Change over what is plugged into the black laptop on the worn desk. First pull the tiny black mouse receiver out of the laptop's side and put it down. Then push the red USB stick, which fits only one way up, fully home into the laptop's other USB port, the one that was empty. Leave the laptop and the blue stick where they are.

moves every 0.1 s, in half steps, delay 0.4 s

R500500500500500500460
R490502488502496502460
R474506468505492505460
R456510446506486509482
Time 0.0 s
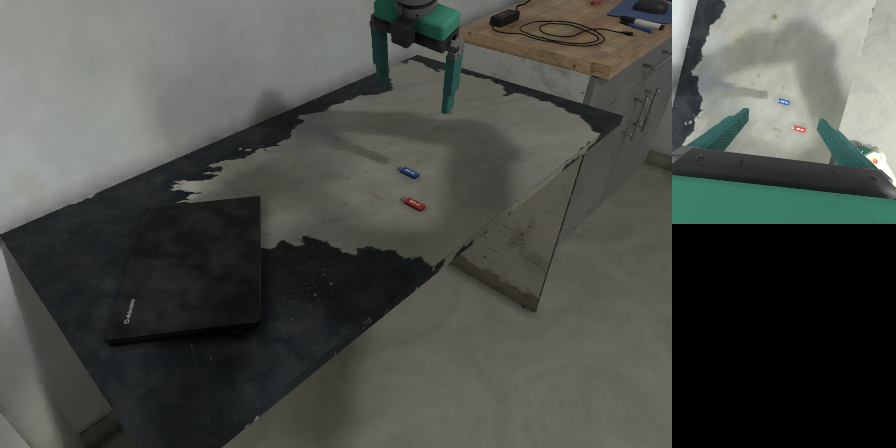C539 R529598460507595531576514437128e615528406

R441514427507480514500
R431518415509478516500e509526496
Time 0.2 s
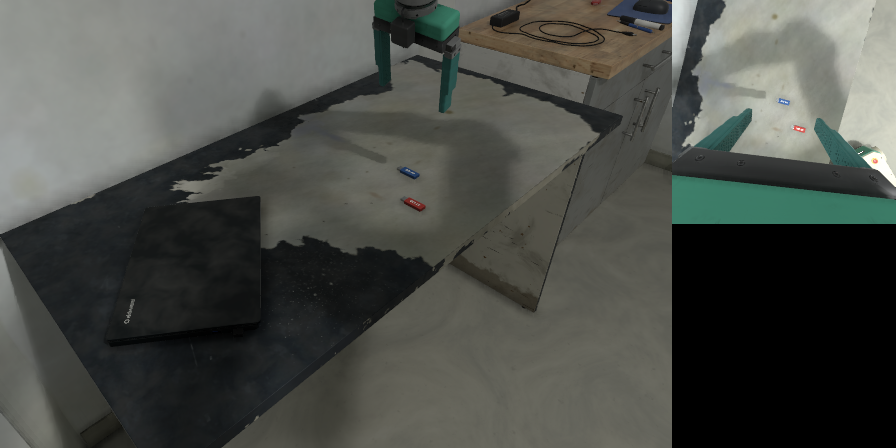C539 R528598460507595531577515437101e615528406

R425520407509476516500
R425520406505474515500
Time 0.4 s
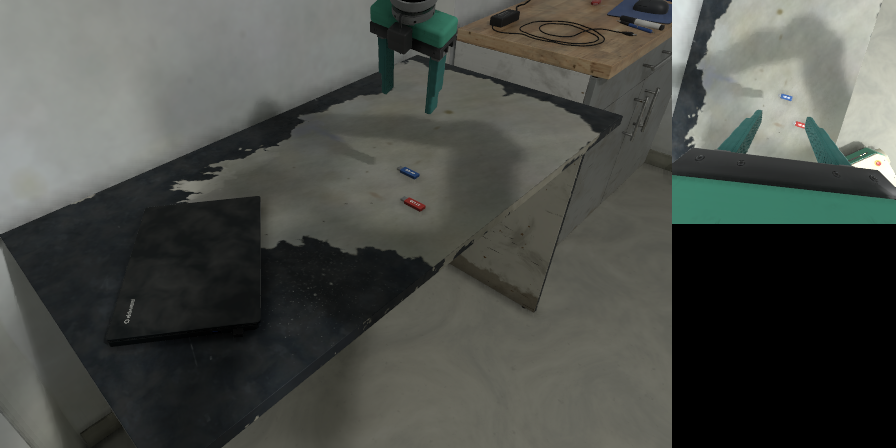C539 R525598455503594533579518441070e615529405

R425522404503476515500
R425524404502476513500
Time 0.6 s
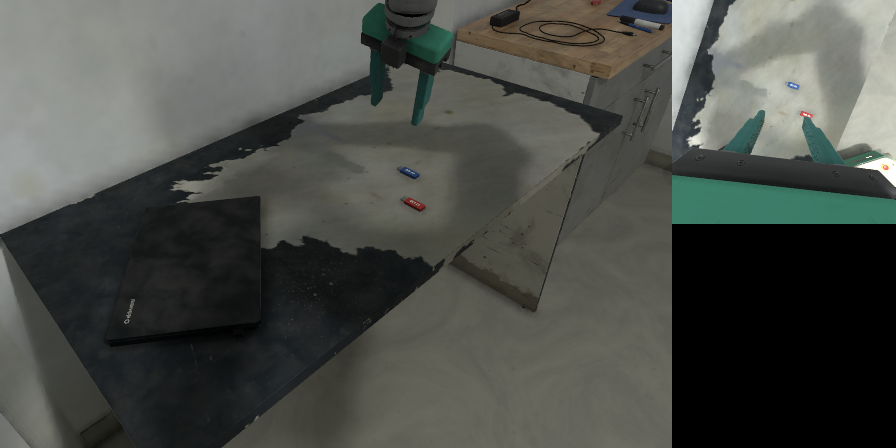C539 R518600447495593536582524448070e617532405

R427528404500476508500e462528505
R429530404501478506500e450524506
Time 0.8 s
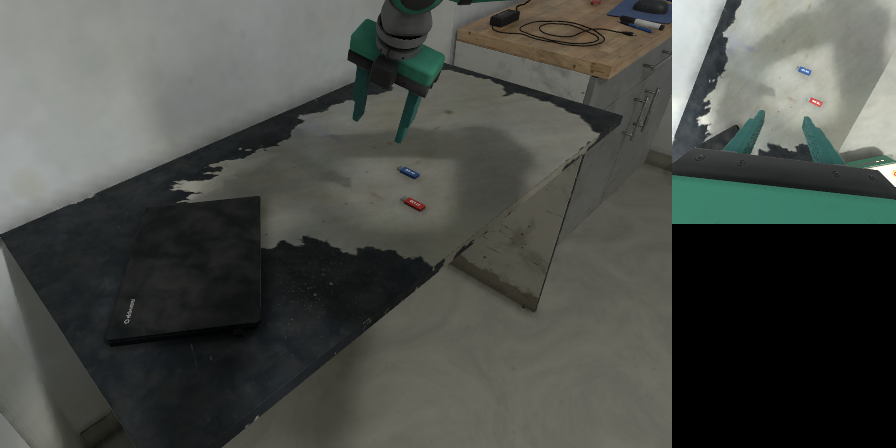C539 R509602436486591538585531457070e616535405

R430530402500478502500
R432532403500478498500
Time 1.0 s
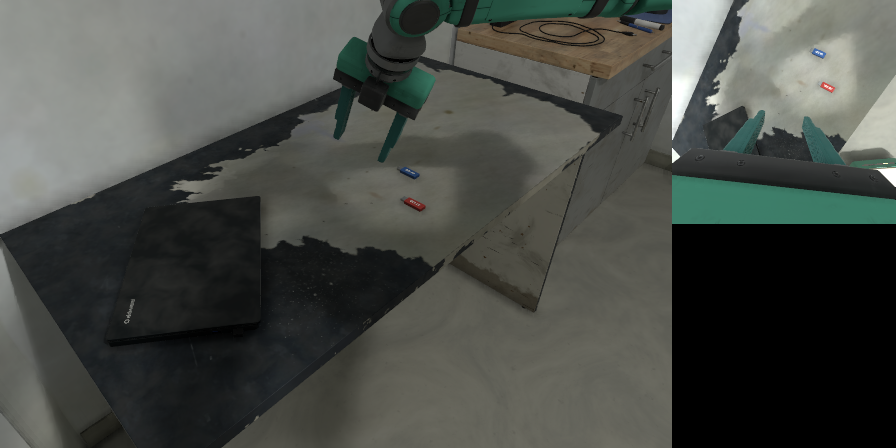C539 R501605425478590538587536465070e615540404

R433536405501480494500
R435538406502480490500
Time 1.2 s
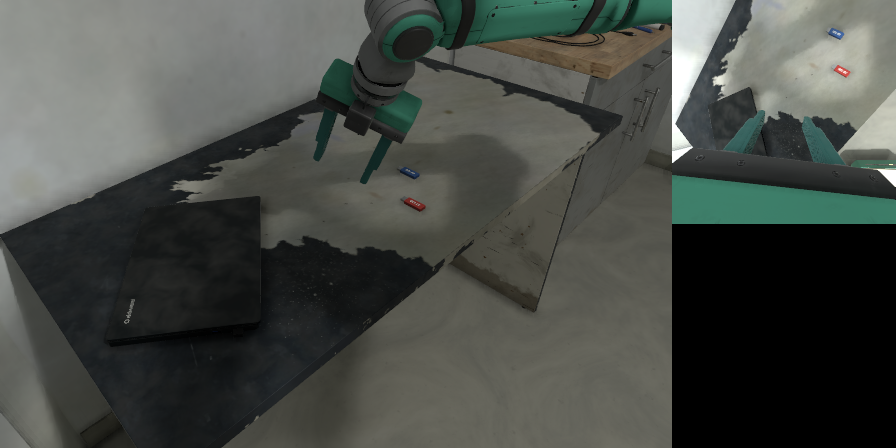C539 R493608415472589536588538473070e610543405

R435538407505482487500
R436540410508484481500e366502488
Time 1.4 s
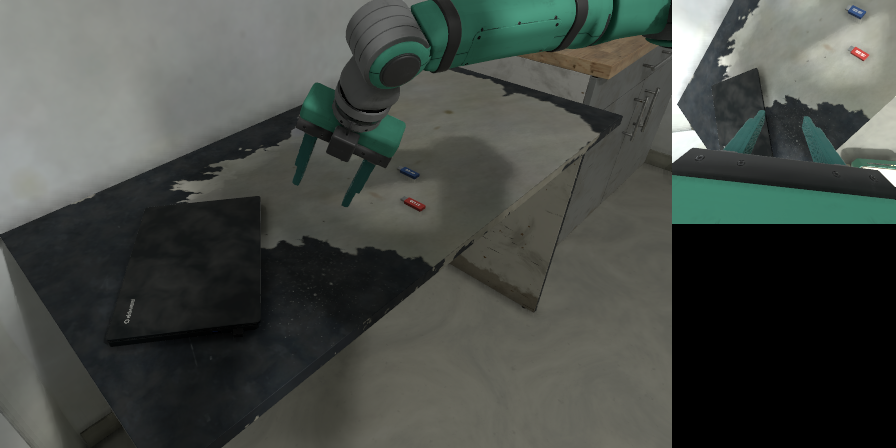C539 R486612404469589534590538481070e603546405

R440542411511484478500e352496477
R440540411513486474500
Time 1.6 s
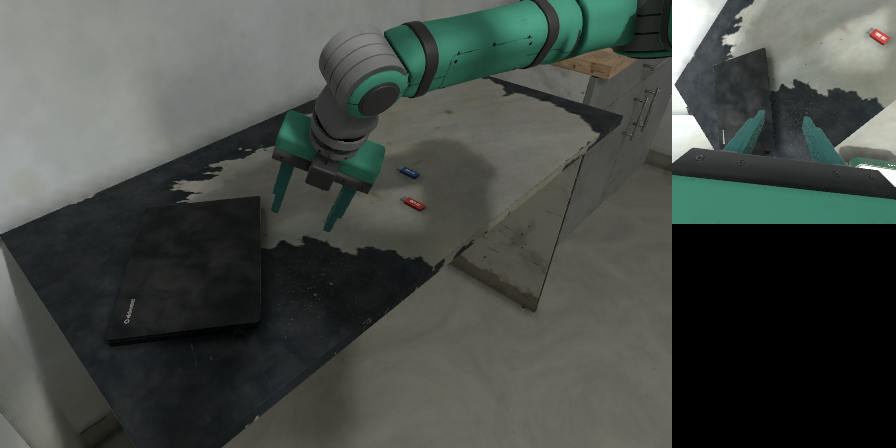C539 R478616393469590532593536488070e593548406

R442542411518486471500
R448546424518488471500
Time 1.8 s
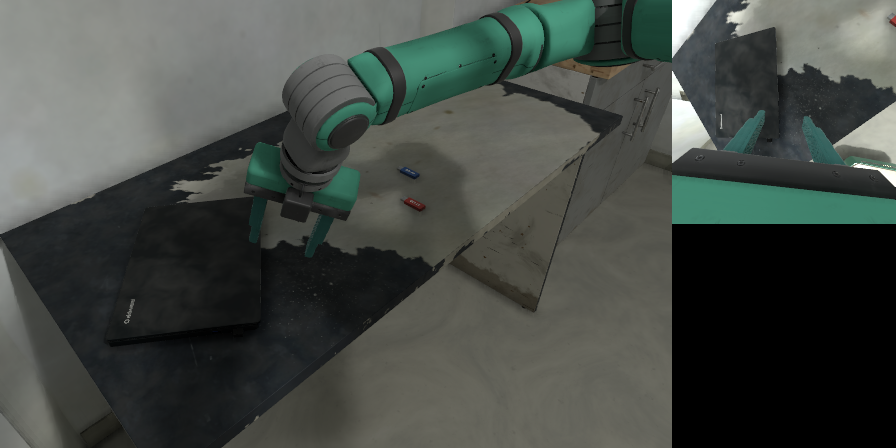C539 R471620383472590533595531495070e580550405

R459550441515492476500
R473548464511494486500
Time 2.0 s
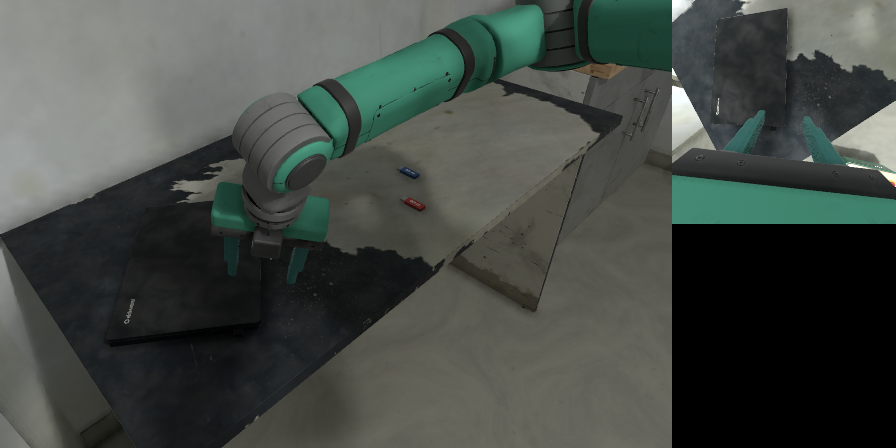C539 R465625373479591535598522502070e564549403

R488540489
R498526502
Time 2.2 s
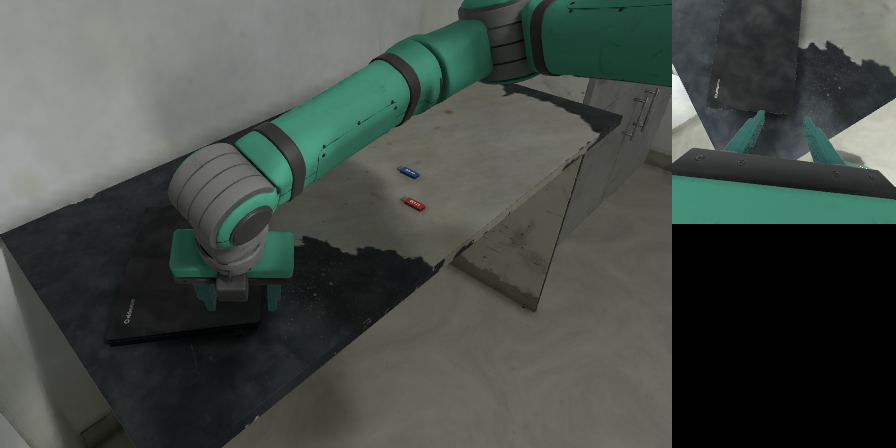C539 R458630364487590541599510509070e546550396

R502512502
R500502500
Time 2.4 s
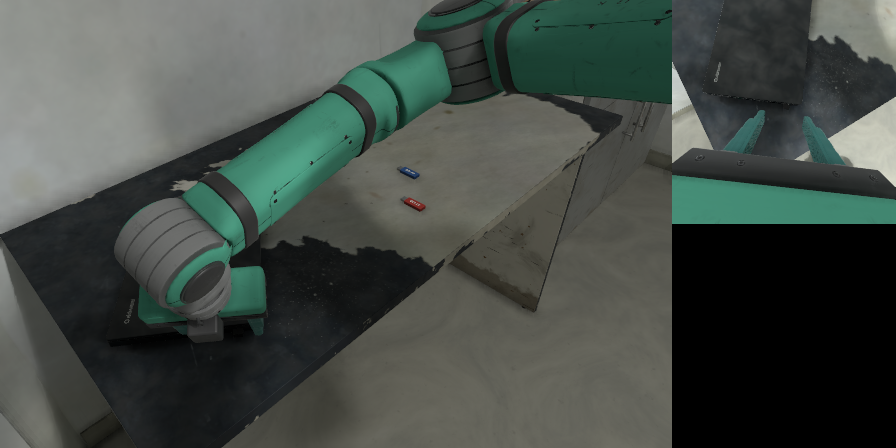C539 R454636358494589545599501511070e533552389

hold
R498498498
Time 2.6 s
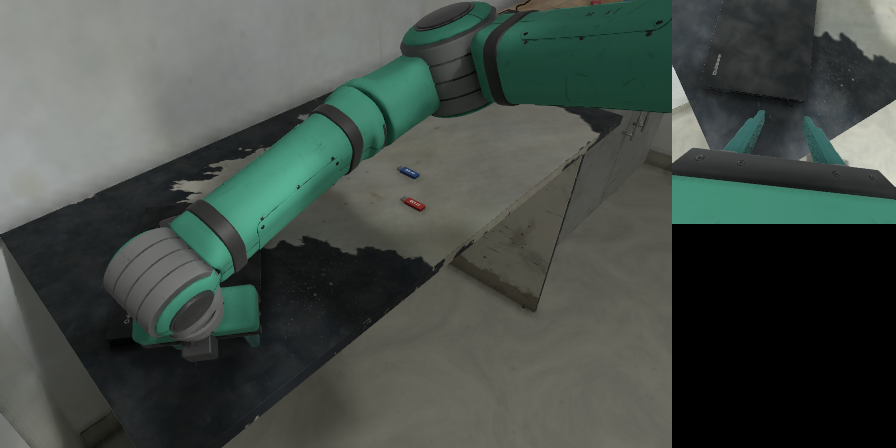C539 R454640358495588547599500512070e529554385

hold
hold
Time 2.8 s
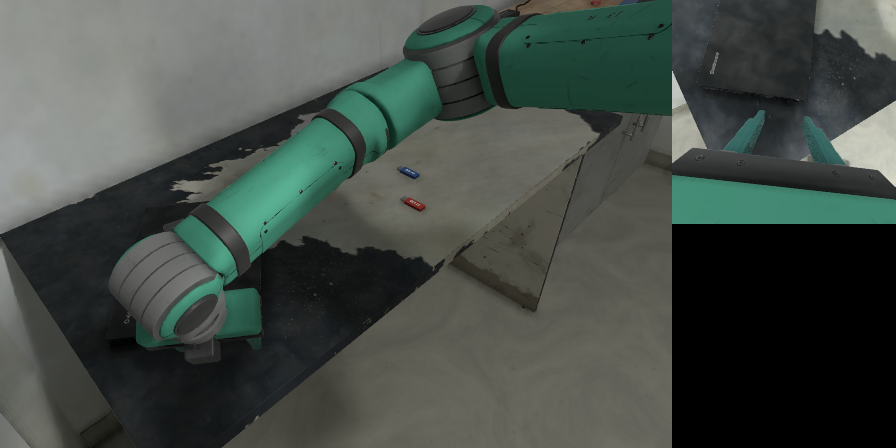C539 R454640358494588547599500512070e530555385

R502498509
hold
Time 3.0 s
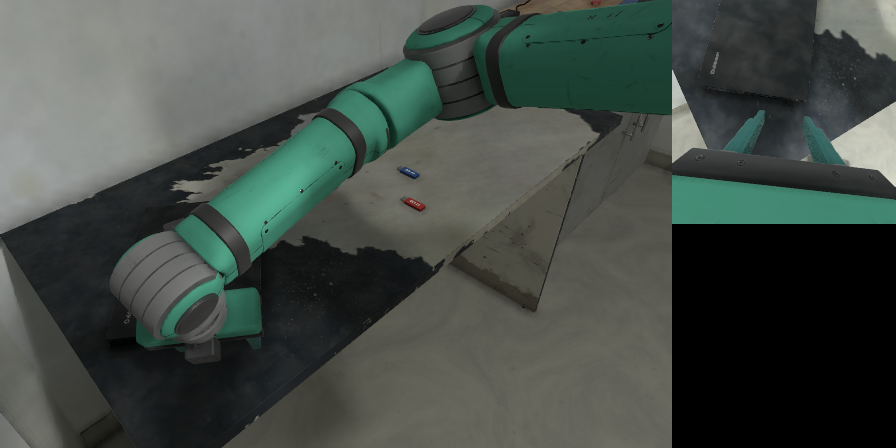C539 R454640357494588546599500512070e530555385

R501500504
hold
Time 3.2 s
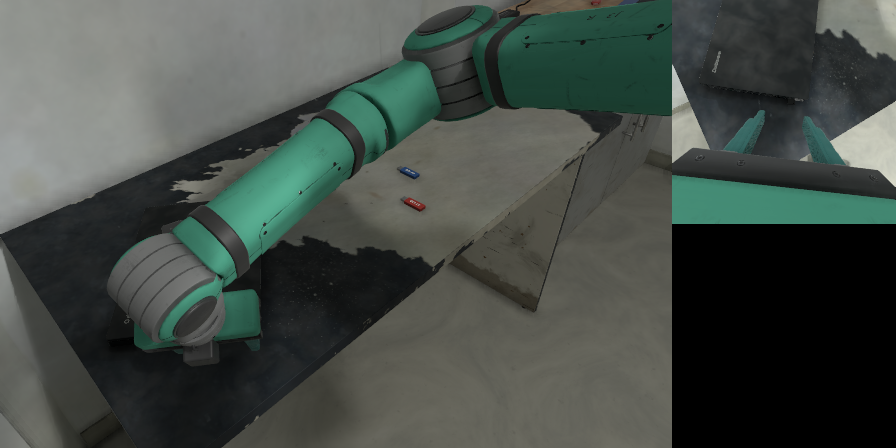C539 R453640357494588546599500513070e529555385

hold
R504506511494500499460
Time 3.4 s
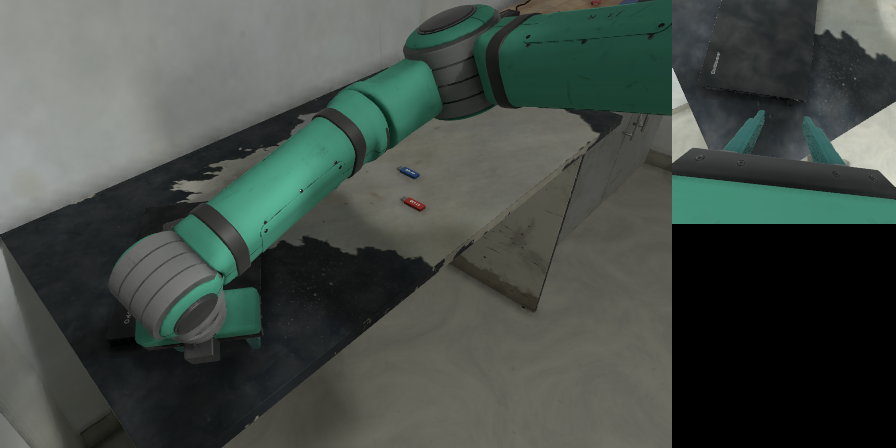C539 R454640358494588547599500512070e530555385

R506512522486500497500
R507514526484500499500e533498521
R507514524484500499500
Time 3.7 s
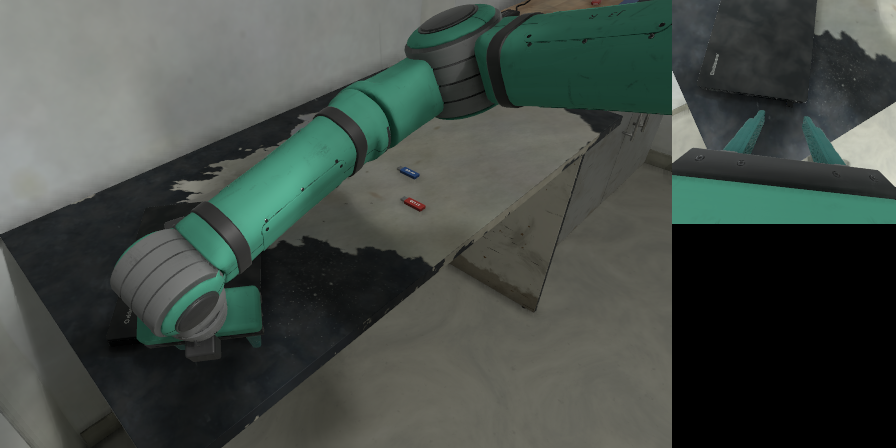C539 R454640358494588546599500512070e530555386

R506514520488500498500
R501516516494500499500
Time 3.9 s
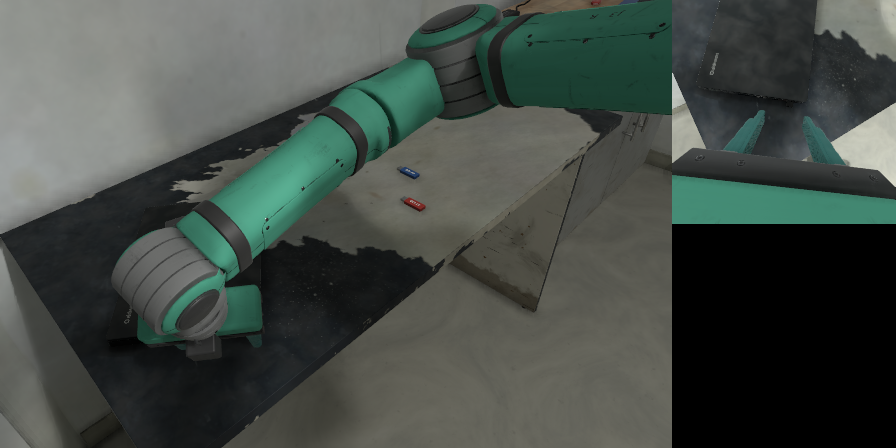C539 R454641359494589545599500512062e531555386

R500516512
R500514510
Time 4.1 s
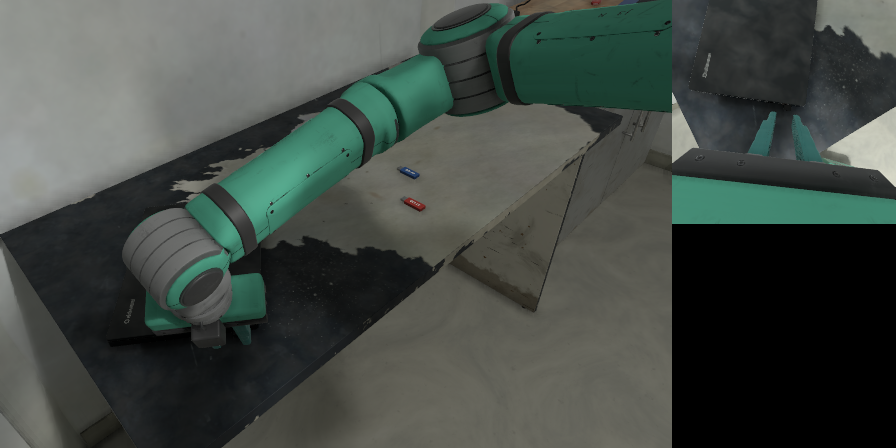C539 R455642362495592539599500512030e535555389

R501508504
hold
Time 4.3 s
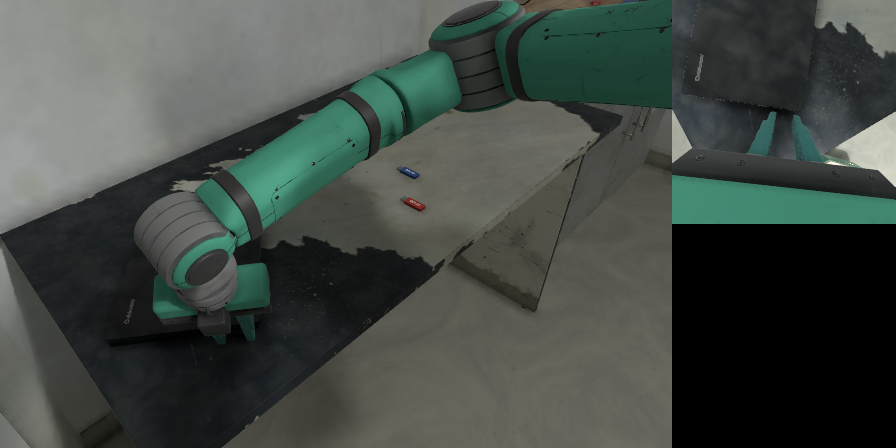C539 R456644365496594535599500512030e538555390

hold
R500500500500500500470
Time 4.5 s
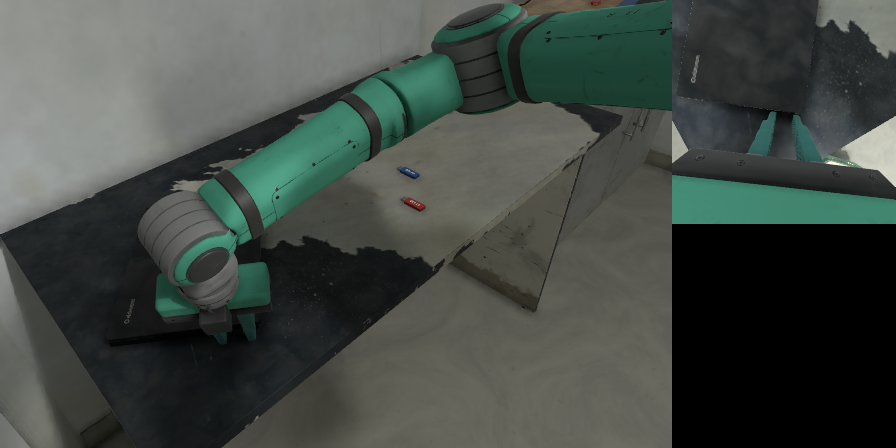C539 R455646366496594534599500512030e539556391

hold
hold
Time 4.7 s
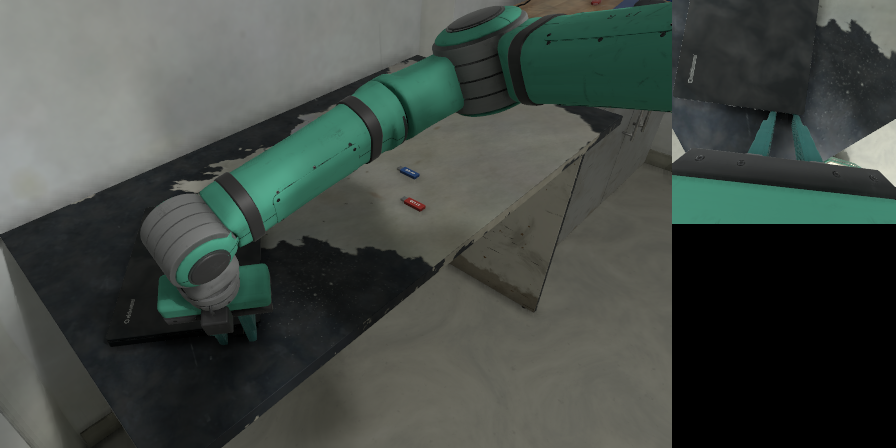C539 R455647367496594534599500512030e539557390

R500500500
hold
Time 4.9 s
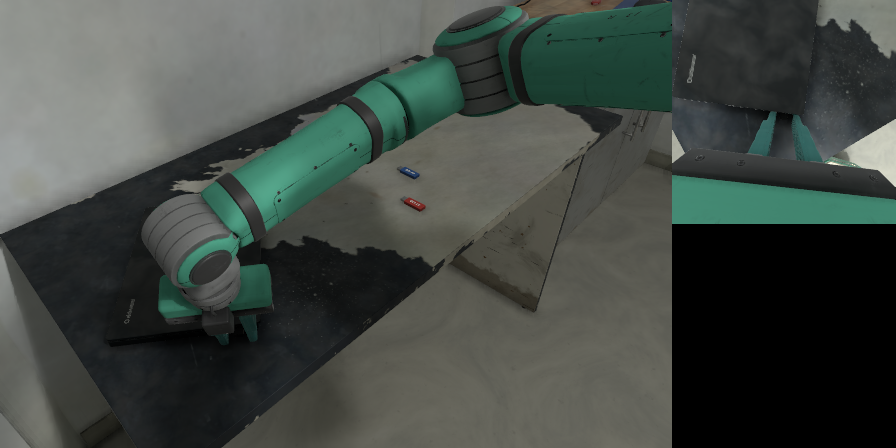C539 R456647367496594534599500512030e539557391

hold
hold
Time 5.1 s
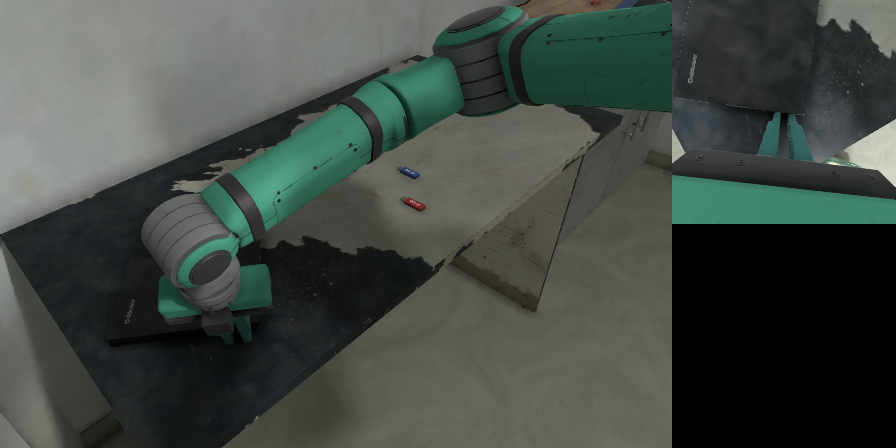C539 R455647367496594534599500512014e539557390

hold
R498500498
R499500496
hold
R499500496498500502500
hold
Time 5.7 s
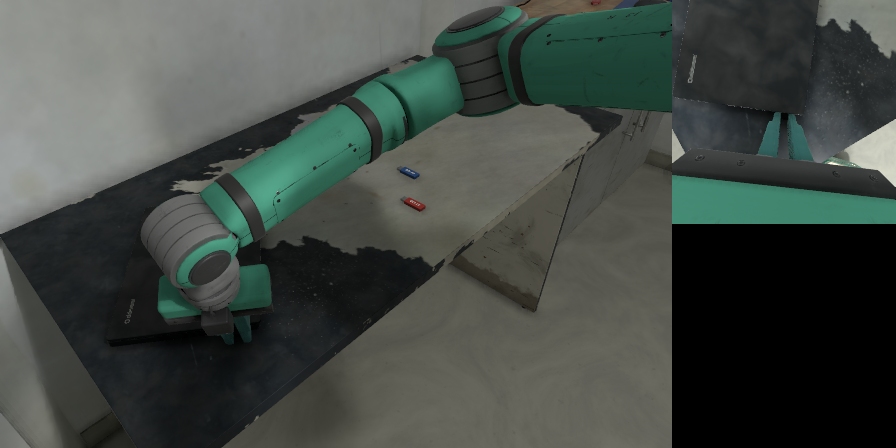C539 R455647367496594534599500512014e539557390

hold
R499502494
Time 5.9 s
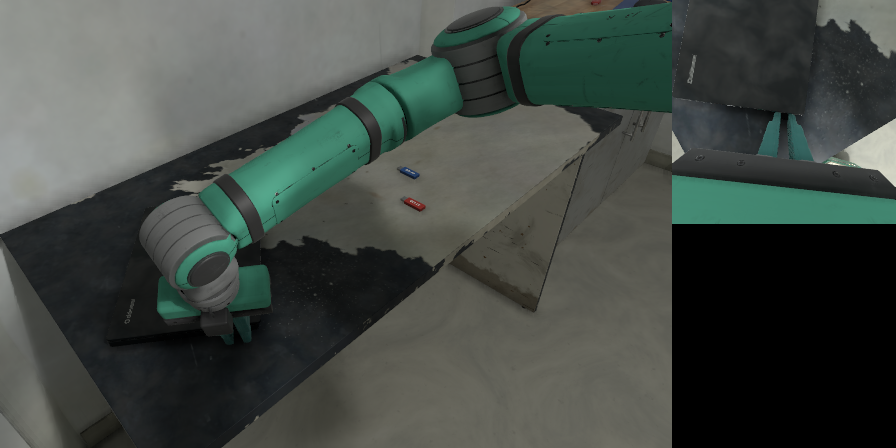C539 R455647367497594535599499512014e538557390

R500502490
R502502482
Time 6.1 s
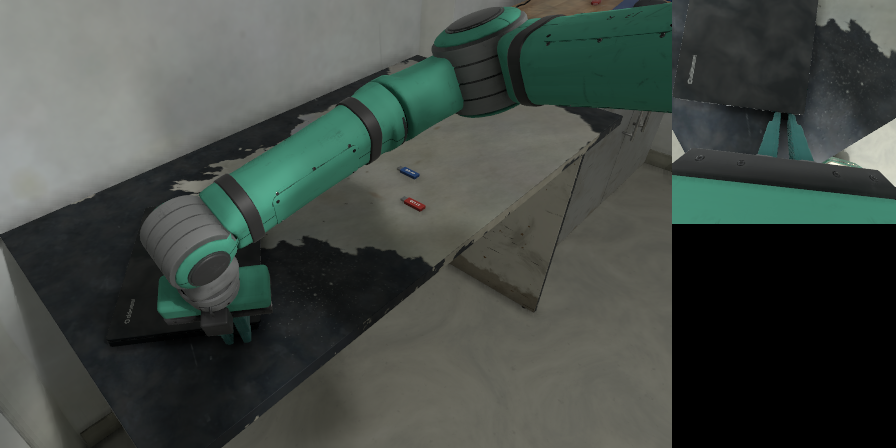C539 R455647367496594534599500511014e539557390

R503502476
R502500472
R503500474
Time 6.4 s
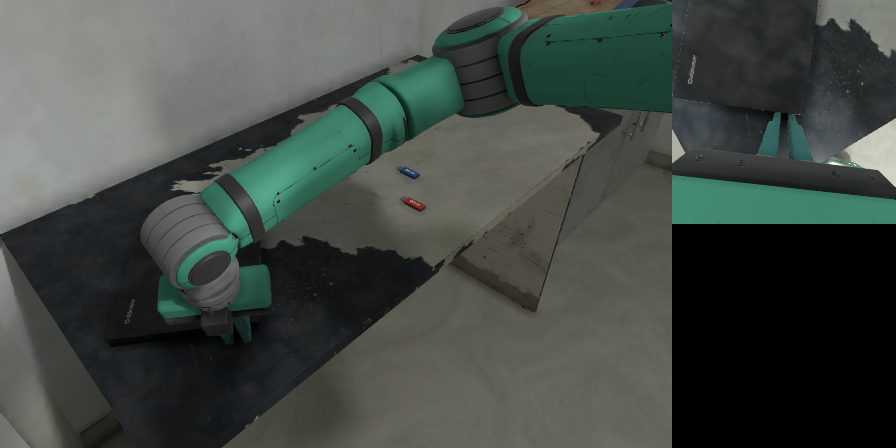C539 R455647367496594535599500511014e539557390

R504494480
R502492482
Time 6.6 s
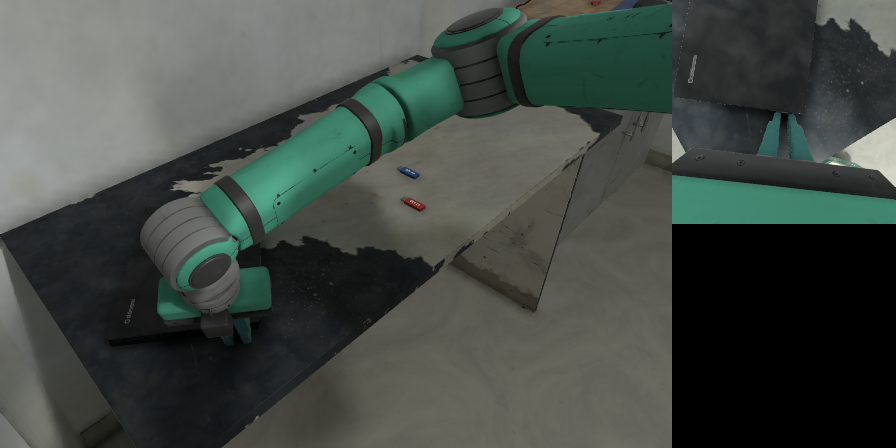C539 R455647366496594535599500511014e538557390

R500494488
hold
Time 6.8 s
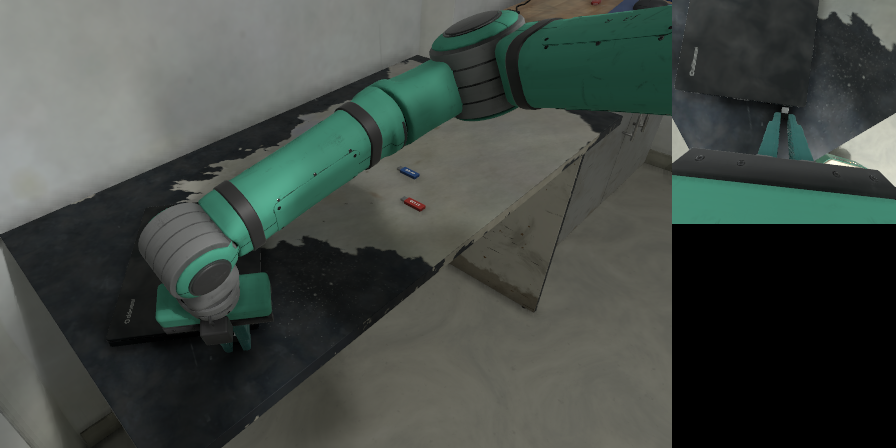C539 R456647362496594534599500512014e538558389

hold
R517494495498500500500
